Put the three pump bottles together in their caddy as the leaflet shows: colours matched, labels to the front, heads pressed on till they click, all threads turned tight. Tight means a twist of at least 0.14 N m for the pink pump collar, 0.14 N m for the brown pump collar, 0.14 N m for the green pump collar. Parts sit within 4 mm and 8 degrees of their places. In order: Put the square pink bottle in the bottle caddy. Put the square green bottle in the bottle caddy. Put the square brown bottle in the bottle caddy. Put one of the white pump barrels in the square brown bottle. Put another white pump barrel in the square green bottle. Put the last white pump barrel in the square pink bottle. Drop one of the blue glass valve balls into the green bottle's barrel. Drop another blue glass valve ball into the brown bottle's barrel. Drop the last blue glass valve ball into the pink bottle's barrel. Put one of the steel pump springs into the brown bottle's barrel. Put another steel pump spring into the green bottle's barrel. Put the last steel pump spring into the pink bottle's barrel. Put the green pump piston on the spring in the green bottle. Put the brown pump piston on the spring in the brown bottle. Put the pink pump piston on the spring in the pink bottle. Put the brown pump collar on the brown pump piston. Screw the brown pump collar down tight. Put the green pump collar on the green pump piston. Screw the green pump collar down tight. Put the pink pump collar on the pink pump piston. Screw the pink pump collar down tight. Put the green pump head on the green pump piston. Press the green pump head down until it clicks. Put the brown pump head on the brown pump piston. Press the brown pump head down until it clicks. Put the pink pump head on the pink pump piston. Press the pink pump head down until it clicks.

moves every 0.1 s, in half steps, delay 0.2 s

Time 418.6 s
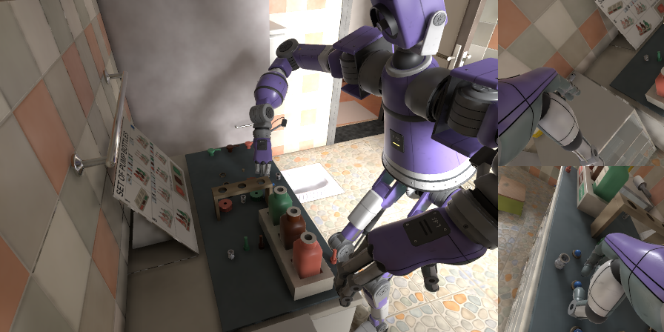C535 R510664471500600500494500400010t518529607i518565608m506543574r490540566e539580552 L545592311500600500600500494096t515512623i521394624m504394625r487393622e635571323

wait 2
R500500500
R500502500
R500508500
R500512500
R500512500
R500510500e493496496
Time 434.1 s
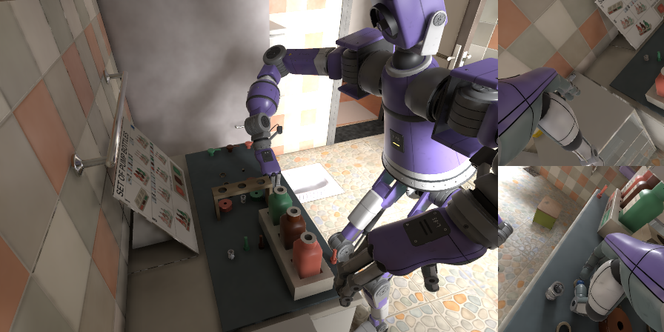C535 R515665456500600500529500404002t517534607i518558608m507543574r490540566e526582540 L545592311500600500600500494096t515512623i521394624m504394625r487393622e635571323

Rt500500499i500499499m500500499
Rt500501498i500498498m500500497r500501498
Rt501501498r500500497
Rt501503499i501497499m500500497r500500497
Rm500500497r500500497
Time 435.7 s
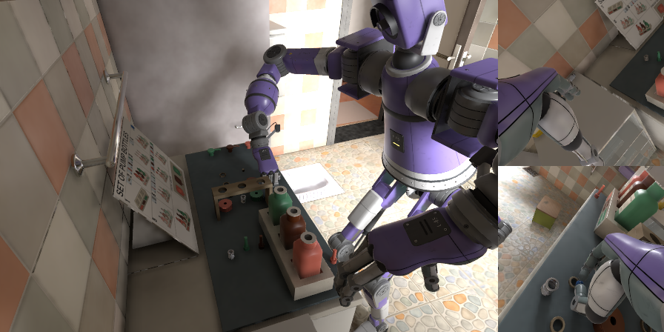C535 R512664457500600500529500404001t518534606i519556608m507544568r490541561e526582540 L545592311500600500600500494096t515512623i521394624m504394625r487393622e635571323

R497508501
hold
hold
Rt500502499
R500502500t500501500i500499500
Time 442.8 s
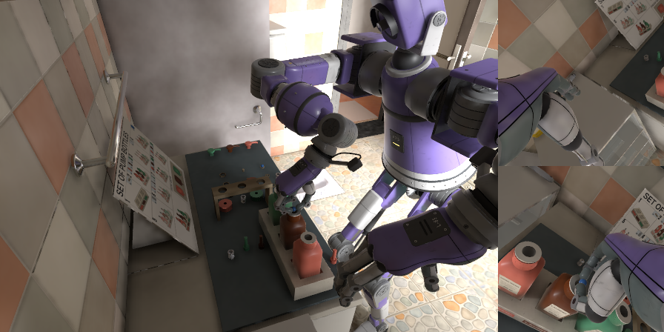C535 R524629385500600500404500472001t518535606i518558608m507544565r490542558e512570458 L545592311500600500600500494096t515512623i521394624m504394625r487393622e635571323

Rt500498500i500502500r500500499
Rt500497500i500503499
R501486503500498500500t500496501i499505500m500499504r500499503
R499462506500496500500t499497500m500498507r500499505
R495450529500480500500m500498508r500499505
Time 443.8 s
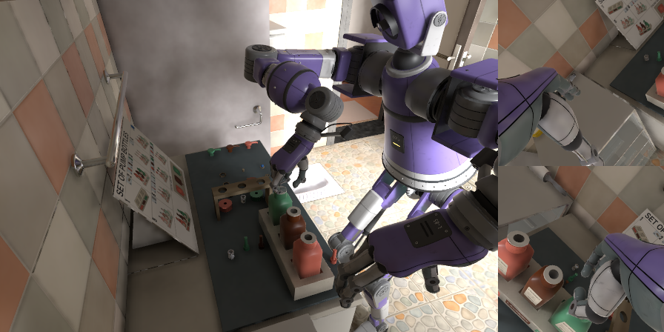C535 R521620398500600500418500443010t517529606i518565608m506543573r490540564e507564480 L545592311500600500600500494096t515512623i521394624m504394625r487393622e635571323

R484528607501424498500e550504656
R483526597501432498500e554504626
R484524590501436498500e551510595
R484524588498438499500e550516578
R483524585499440497500e543518562
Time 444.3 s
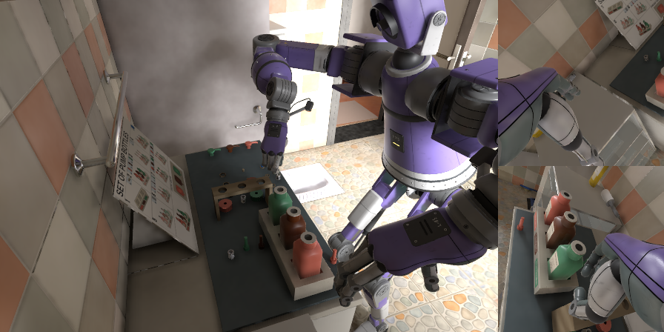C535 R517627428500600501477501403010t517529606i518565608m506543574r490540566e515568525 L545592311500600500600500494096t515512623i521394624m504394625r487393622e636571323

R483524589501438498500e538522550
R483524592501434498500e530526536
R481530609501422498500e524528526
R479534624501412498500e516518516
R480540627501410498500
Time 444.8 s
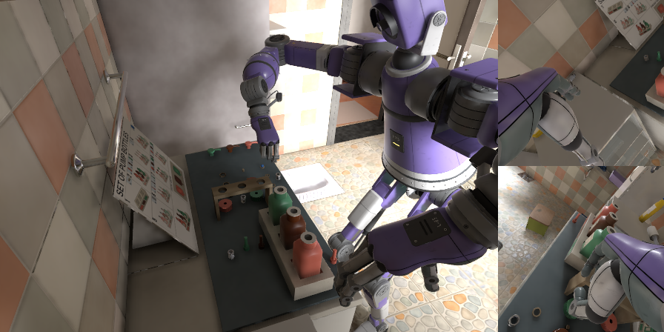C535 R513632449499600500527500404010t517529606i518565608m506543574r490540566e526573542 L545592311500600500600500494096t515512623i521394624m504394625r487393622e635571323

R481550616501418498500
R486564587503438499500
R491572555504460500500
R496562528504480500500
R499542509503494499500
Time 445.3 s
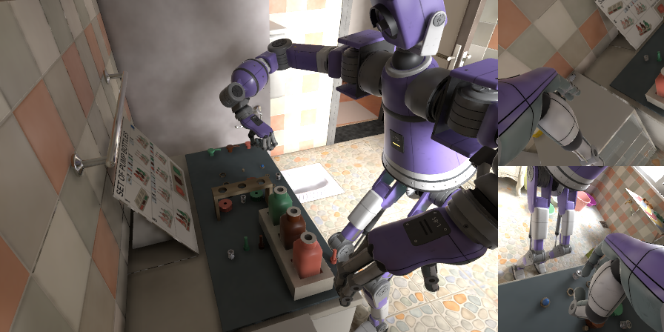C535 R507645481500600498588499452010t517529606i518565608m506543574r490540566e529578544 L545592311500600500600500494096t515512623i521394624m504394625r487393622e635571323

R499520502
R500506500
hold
hold
R500522500
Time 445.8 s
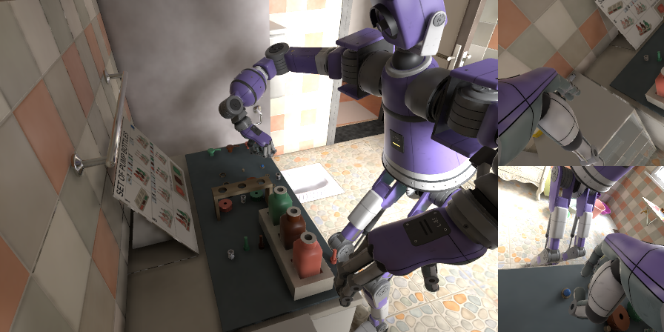C535 R507654485500600500592500460010t517529606i518565608m506543574r490540566e527581542 L545592311500600500600500494096t515512623i521394624m504394625r487393622e635571323

R500542500
R500546500
R499538502
R500530500e493502492
R500520500
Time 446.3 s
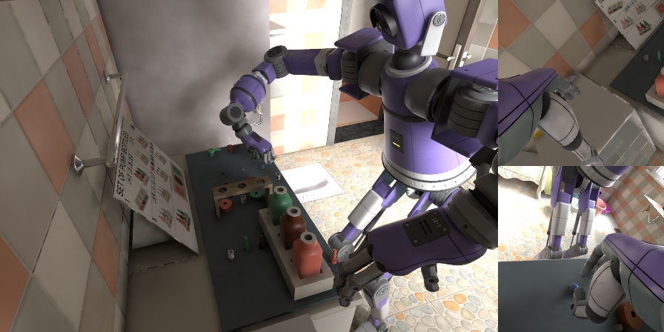C535 R507662485500600500592500460010t517529606i518565608m506543574r490540566e526583540 L545592311500600500600500494096t515512623i521394624m504394625r487393622e635571323

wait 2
R500500500
hold
Rt500503500i500497500
Rt500505500i500495500
Ri500495500
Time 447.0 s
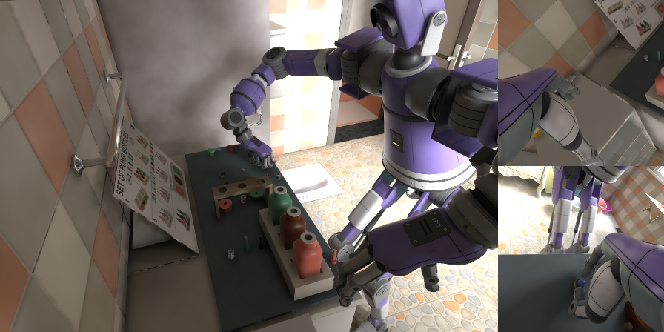C535 R507666485500600500592500460010t517530606i518565608m506543574r490540566e525584539 L545592311500600500600500494096t515512623i521394624m504394625r487393622e635571323

Ri501495500
Ri501495500
Rt500501500i501494500
Rt500502500i500494500
Rt500499499i500499499
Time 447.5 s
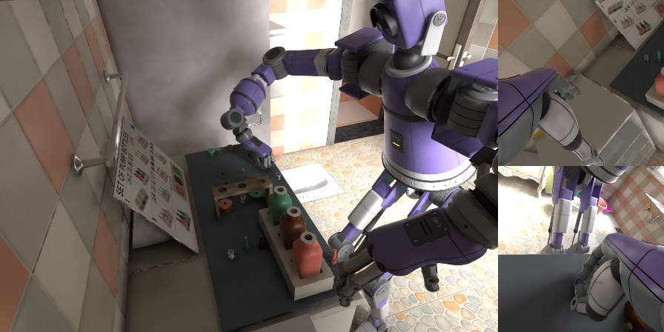C535 R507666485500600500592500460001t517534606i519558608m506543574r490540566e525584539 L545592311500600500600500494096t515512623i521394624m504394625r487393622e635571323

Rt500501498i500498498m500500498r500500498
Rm500500497r500500497
Rt501503499i501497498m500500497r500500497
Rm500500497r500500497
Rm500500497r500501498
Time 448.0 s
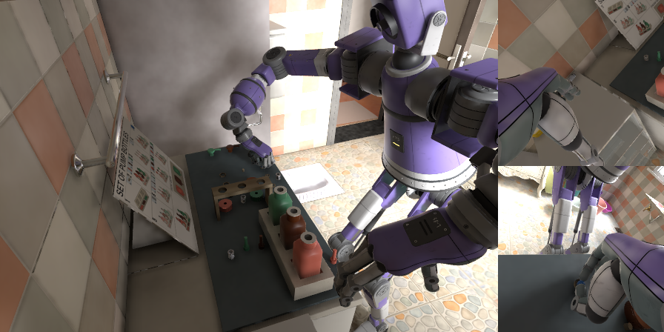C535 R507666485500600500592500460001t517534606i518556608m506543572r490540563e525584539 L545592311500600500600500494096t515512623i521394624m504394625r487393622e635571323

hold
R498494499
R498490499
R496490491
R493496484
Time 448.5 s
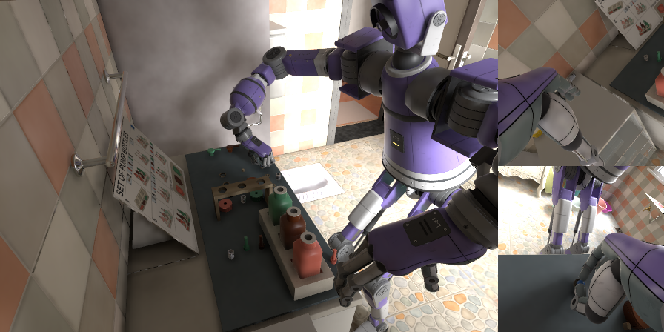C535 R506665485500600500592500460001t518534606i519556608m506543569r490541561e525584539 L545592311500600500600500494096t515512623i521394624m504394625r487393622e635571323

R492500482
R492504482
R495508488
R499510495
hold
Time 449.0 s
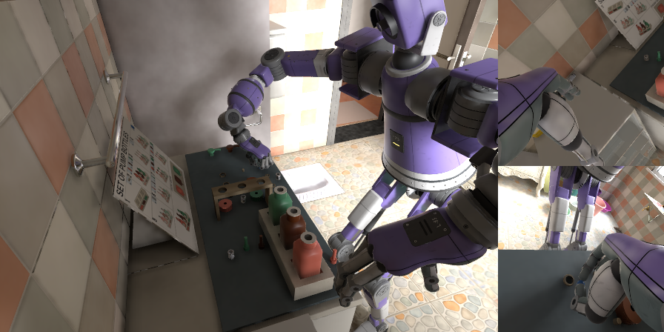C535 R505665481500600500592500460001t518534606i519556608m506543569r490541561e523584537 L545592311500600500600500494096t515512623i521394624m504394625r487393622e635571323

hold
hold
Rt500501500i500498500
R499500502t501500500i500499500
Rt500499500i500501500
R500502500t500498500i500502500
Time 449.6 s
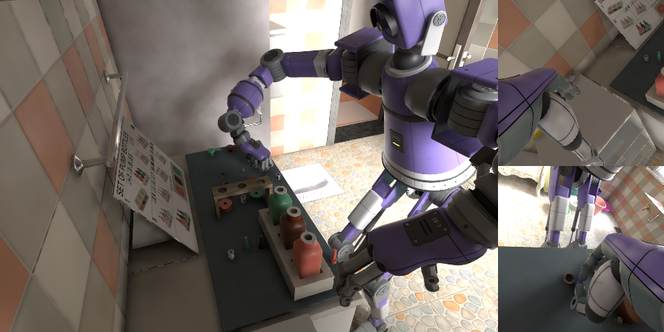C535 R505666480500600500592500460001t518534606i519556608m506543569r490541561e523585536 L545592311500600500600500494096t515512623i521394624m504394625r487393622e635571323

Rt500497500i500503500
Ri500503500
Rt499500500i499503500m500500503r500499502
Rm500500504r500499504
Rm500500504
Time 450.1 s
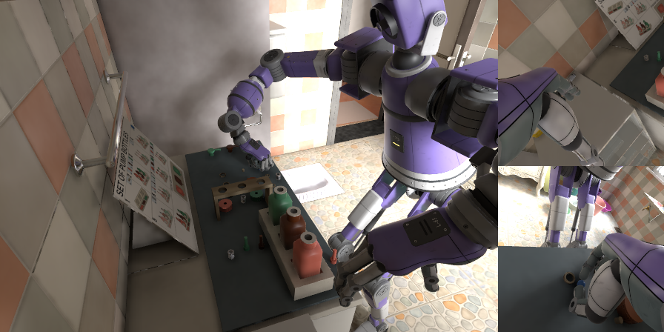C535 R505666481500600500592500460005t518531606i519559608m506543569r490541561e523585536 L545592311500600500600500494096t515512623i521394624m504394625r487393622e635571323

R500502500r500500503
R500504500i500500499m500500502
hold
hold
hold
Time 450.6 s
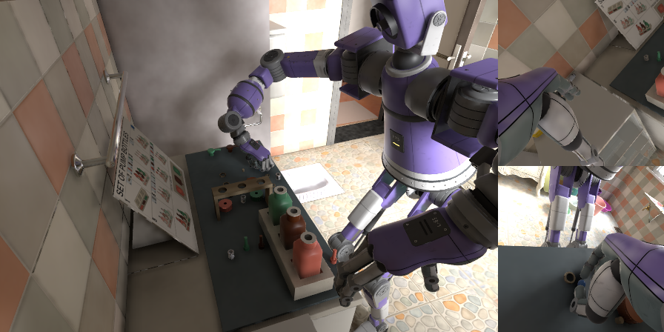C535 R505666481500600500592500460005t517532606i518561608m506543573r490540566e522585536 L545592311500600500600500494096t515512623i521394624m504394625r487393622e635571323

R500502500
R500504500
hold
hold
hold
Rt500504500i500497500
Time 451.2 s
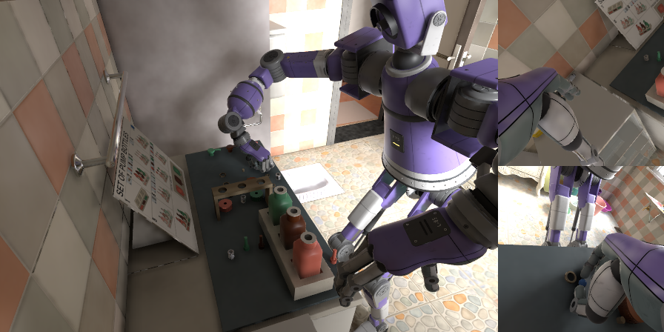C535 R505667481500600500592500460005t517532606i518561607m506543574r490540566e522585536 L545592311500600500600500494096t515512623i521394624m504394625r487393622e635571323

Rt500505500i500496500
Ri500495500
R499502502t500498500i500499500
Rt500500499i500498499m500501499r500500499
Rt501503497i501496497m500500497r500500497
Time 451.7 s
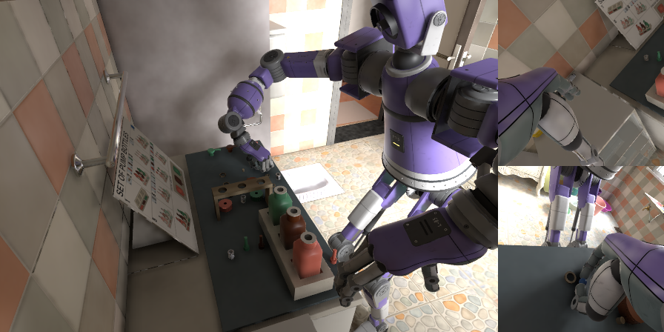C535 R505667480500600500592500460001t517535607i518559608m506543574r490540566e522585536 L545592311500600500600500494096t515512623i521394624m504394625r487393622e635571323

Rt501505497i501495497m500500497
R500502500m500500497r500500497
Rt501505499i501495499m500500497r500500497
R500502500m500500497r500500497
R500504500t500505498m500500497r500500497
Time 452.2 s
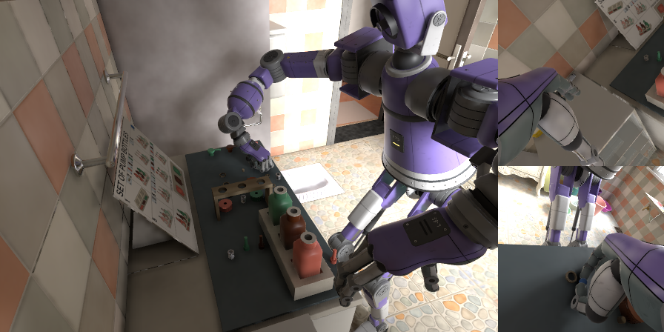C535 R505667481500600500592500460000t518535605i519558606m506543570r490540562e522585536 L545592311500600500600500494096t515512623i521394624m504394625r487393622e635571323

Rm500500497r500501497
R500504500m500500497
hold
Rm500501498r500501498
hold
hold
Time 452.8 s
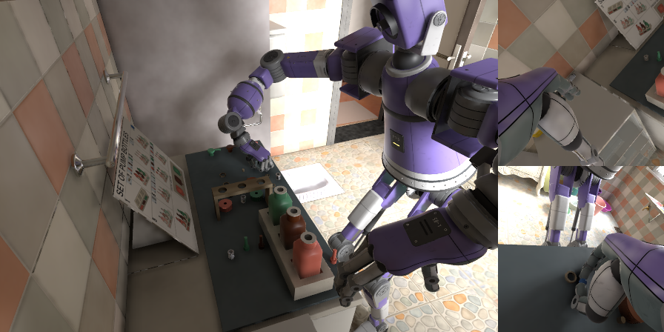C535 R505667481500600500592500460000t517536606i519557607m506544565r490542557e522585535 L545592311500600500600500494096t515512623i521394624m504394625r487393622e635571323

R500490500t501505498m500501499r499501499
R500474500
R501454498t501506498i501494498
R500436496500502500500t500504498i500496498
R502422485500508500500t500502500i500498499m500500501r500500501
R505414471500516500500t500502499m500499502r501499502
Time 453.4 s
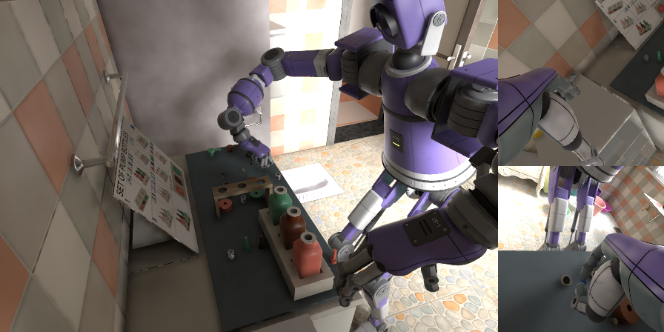C535 R505663481500600500592500460001t518536606i519558608m506545563r489543556e523583537 L545592311500600500600500494096t515512623i521394624m504394625r487393622e635571323

R510416455501524498500r501499503
R513426443501532498500t501503498i501497498m500499502e499474502
R514436427500540500500t501504498i501496498
R517448419498546499500i501495498m500501499r500500499
R519460412498550499500t500505498m500501498r500501498
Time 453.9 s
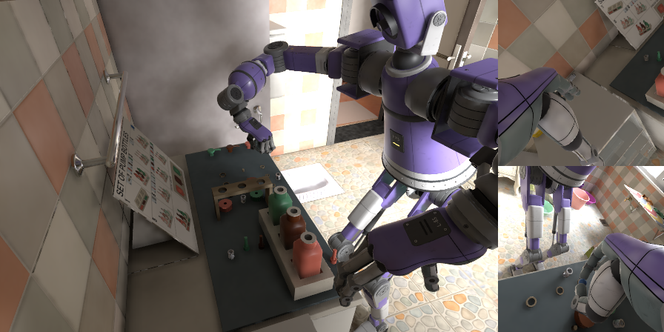C535 R506642473500600500585500447001t517535606i519558608m506544565r490542558e525577540 L545592311500600500600500494096t515512623i521394624m504394625r487393622e635571323

R518468409498552499500i500495497m500501498
R519476407498552499500t501506498e479486472
R519482404499554502500i501494497m500500499
R519486404499554502500t501506497r499500499
R521486401497556501500
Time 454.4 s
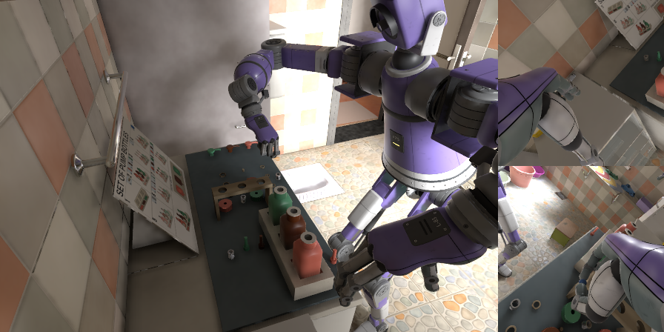C535 R512630448500600501550500413001t517535606i518557607m506545564r490543557e521574535 L545592311500600500600500494096t515512623i521394624m504394625r487393622e635571323

R520484403497554501500
R520484403497554501500e464470423
R518484402499556502500
R519484400499556502500
R519484400497556501500
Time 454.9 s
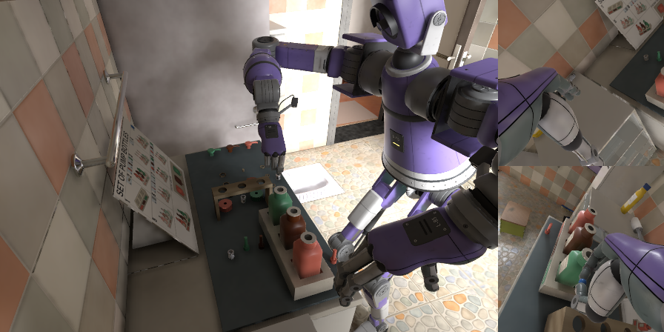C535 R517625422501600501502501400000t518536606i519557608m506545563r489543556e512568520 L545592311500600500600500494096t515512623i521394624m504394625r487393622e635571323

R519486400499556502500
R517486403499554502500
R521484401498556503500e504486361
R521484401499556502500e519484356
R519486400499554502500e532488357
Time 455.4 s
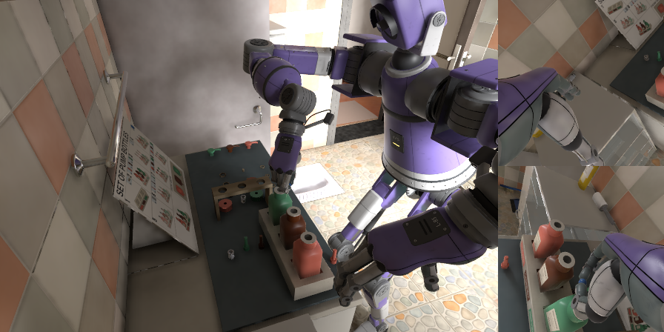C535 R522622399501600501458501409000t518536606i519557608m506545563r489543556e506564489 L545592311500600500600500494096t515512623i521394624m504394625r487393622e635571323

R520496403499554502500e543494366
R519504407499552502500e553504373
R514528427501540503500e546540402
R509548452501528503500e531570435
R504550477499516502500e517570466
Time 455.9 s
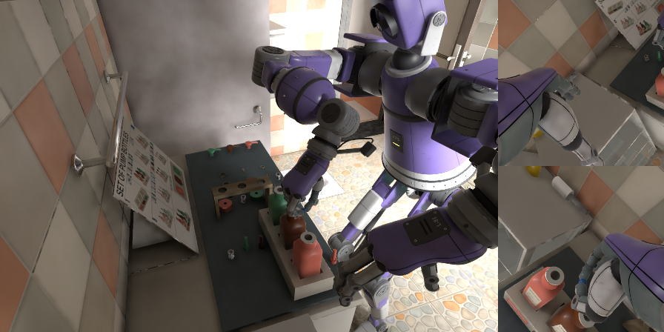C535 R527619373501600500419501441000t518536606i519557608m506545563r489543556e515562453 L545592311500600500600500494096t515512623i521394624m504394625r487393622e635571323

R501536494e505542491
R501520498t500504499i500496498e501518498
Rt500502500i500497499m500500501r501500501
Rm500499502r501499502
Rm500499503r500499503
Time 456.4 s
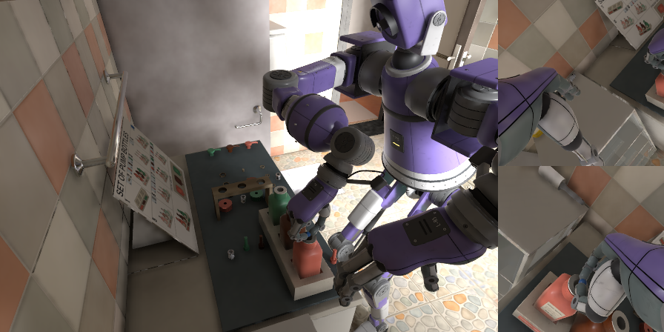C535 R529629364500600500410500456001t518536606i518557608m506545563r489543556e520574444 L545592311500600500600500494096t515512623i521394624m504394625r487393622e635571323

R499500502i500498499m500500501r500499501
Rt500501500i500499500m500501499r500501499
Rt500499500i500501500r500501498
Rt500499500i500501500
Rt500498500i500502500
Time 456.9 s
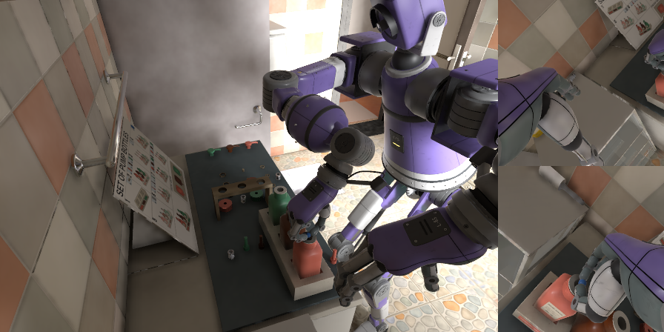C535 R529629364500600500410500456001t517535607i518558608m506544565r490542558e519574444 L545592311500600500600500494096t515512623i521394624m504394625r487393622e635571323

Rt500497501i500502500
R500496500t500495500i499505499m500499501r500499501
R500478500t500497499m500499505r500499505
R500456500m500500506r500499505
R500444500i500501500m500500506r500499506
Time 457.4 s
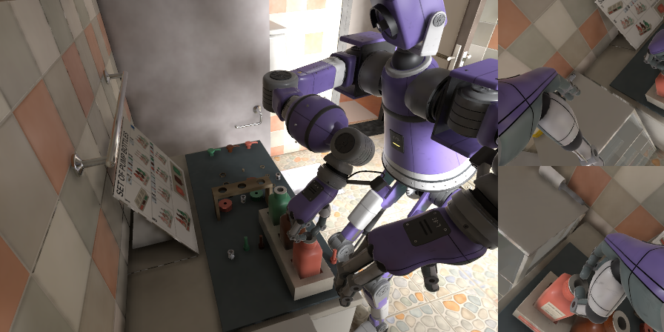C535 R529628364500600500410500456007t517531608i518561608m506545564r490543557e519574444 L545592311500600500600500494096t515512623i521394624m504394625r487393622e635571323

R500442500m500500505r500499505
R500462500m500499504r500499504
Rm500500502
Rm500500501
hold
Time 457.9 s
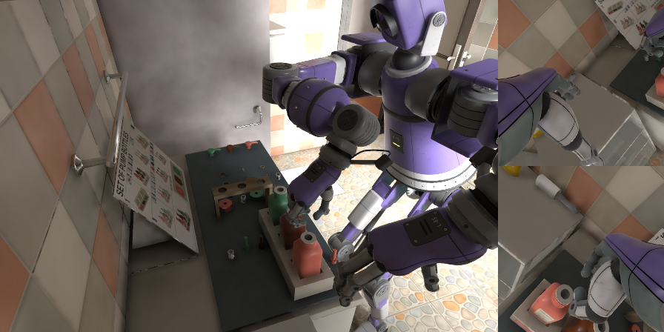C535 R529616364500600500410500456010t517529607i518564608m506544573r490541565e519569444 L545592311500600500600500494096t515512623i521394624m504394625r487393622e635571323

hold
Rt501498504i499504506
Rt500487513i497517515
Rt501475517i497531516
Rt499466512i499534508
Rt499472503
Rt497484498
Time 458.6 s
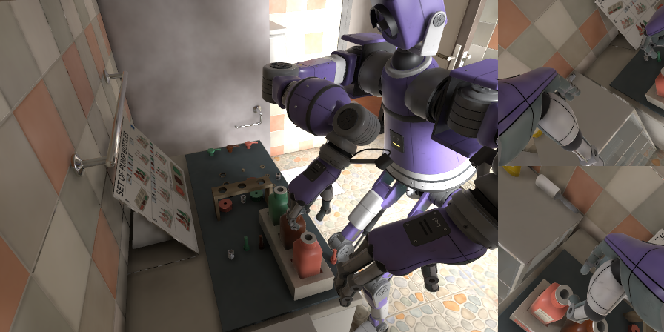C535 R529616364500600500410500456033t518516620i514584624m506544574r490540566e519569444 L545592311500600500600500494096t515512623i521394624m504394625r487393622e635571323

hold
Ri500501500
hold
R497500501t500509502i500491502
R485496505500494500500t500515502i500488502
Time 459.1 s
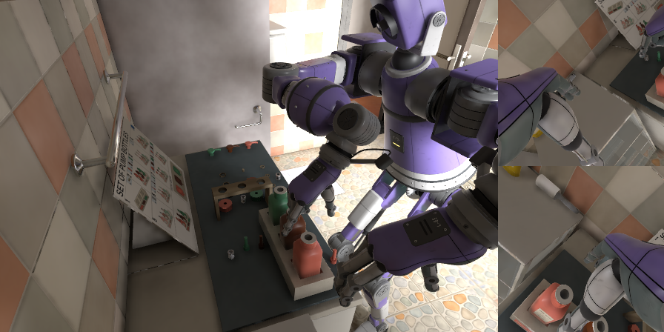C535 R529616364500600500410500456072t515488623i515606624m506544574r490540566e519569444 L545592311500600500600500494096t515512623i521394624m504394625r487393622e635571323

R469498510500486500500t500516501i500489501
R447518520500476500500t500512500i500489500e469504554
R427542530501468498500t500511500i500489500
R414554533501464498500t500513500i500489500
R405560535500460500500t500513500i500489500
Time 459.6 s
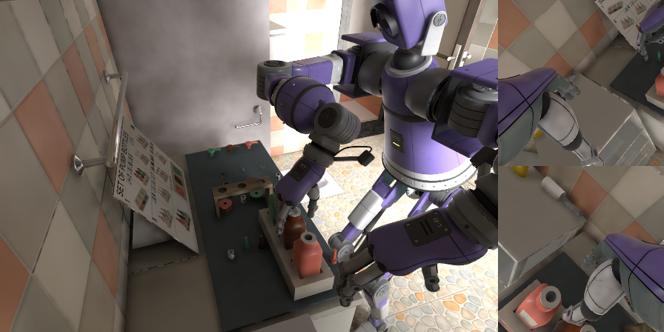C535 R520618367500600500417500444044t515507624i515588626m506544574r490540566e516569450 L545592311500600500600500494096t515512623i521394624m504394625r487393622e635571323

R402560538498458499500t500510500i500489500
R403562539498458499500t500508500i500489500
R407562536498460499500t500502499i500495499e489530554
R414562533499462502500t500499500i500497500
R432560525499472502500t500499500
